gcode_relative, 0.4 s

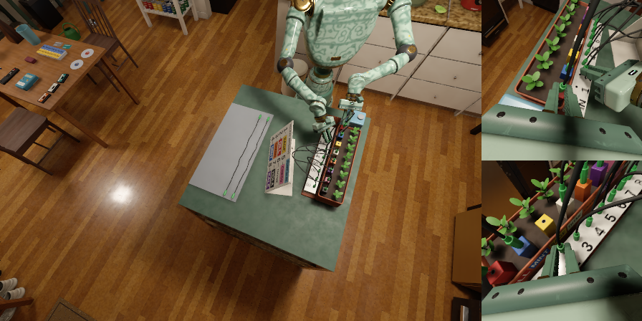R 661 -115 962, 63 33 -70, 45 -89 -1, 12. L 591 -24 1019, 68 -18 -71, -25 -97 0, 12. Base. Camera 1285 -524 2093, -42 -7 -90, 2 100 -9

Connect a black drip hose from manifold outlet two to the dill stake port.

T1 G91 G1 X0.0 Y0.0 Z0.0 A0.0 B0.0 C0.0 S0.3
T2 G91 G1 X0.0 Y-0.6 Z-8.9 A0.0 B0.0 C0.0 S0.0
